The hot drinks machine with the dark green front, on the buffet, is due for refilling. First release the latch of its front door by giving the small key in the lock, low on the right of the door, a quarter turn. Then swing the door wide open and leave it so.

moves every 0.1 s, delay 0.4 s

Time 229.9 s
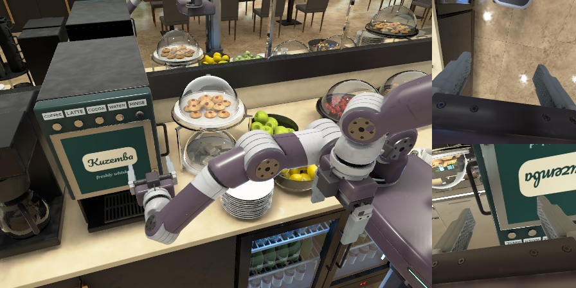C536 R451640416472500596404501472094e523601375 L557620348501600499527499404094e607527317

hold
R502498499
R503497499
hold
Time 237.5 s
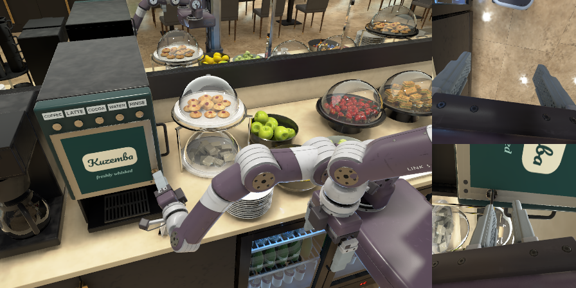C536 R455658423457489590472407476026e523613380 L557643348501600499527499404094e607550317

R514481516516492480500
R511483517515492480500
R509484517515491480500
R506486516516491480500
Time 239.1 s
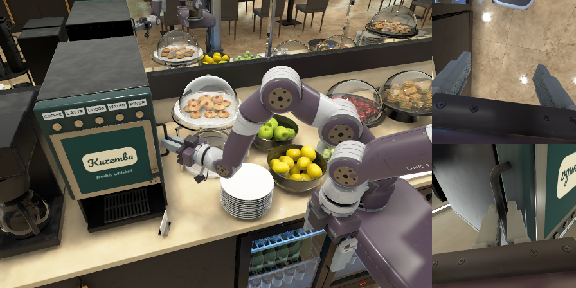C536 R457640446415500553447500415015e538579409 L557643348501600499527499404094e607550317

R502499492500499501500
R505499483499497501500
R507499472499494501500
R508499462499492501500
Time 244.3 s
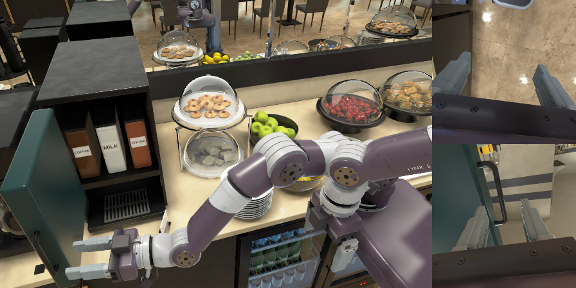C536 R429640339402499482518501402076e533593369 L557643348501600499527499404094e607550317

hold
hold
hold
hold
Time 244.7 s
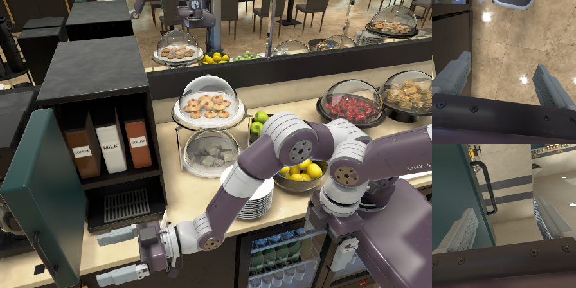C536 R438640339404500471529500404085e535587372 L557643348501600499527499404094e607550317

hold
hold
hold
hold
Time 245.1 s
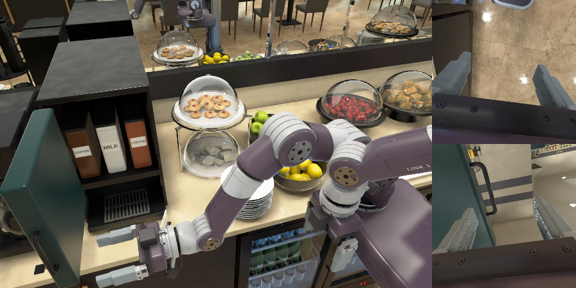C536 R437640339404500471529500404085e535587372 L557643348501600499527499404094e607550317

hold
hold
hold
hold
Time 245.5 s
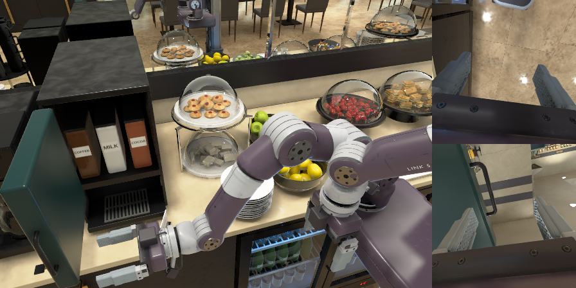C536 R437640339404500471529500404085e535587372 L557643348501600499527499404094e607550317

hold
hold
hold
hold
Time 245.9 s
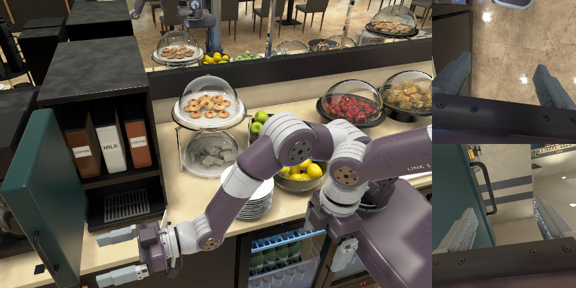C536 R437640339404500471529500404085e535587372 L557643348501600499527499404094e607550317

hold
hold
hold
hold
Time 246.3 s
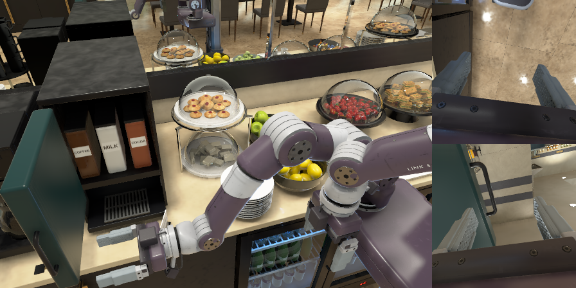C536 R437640339404500471529500404085e535587372 L557643348501600499527499404094e607550317

done
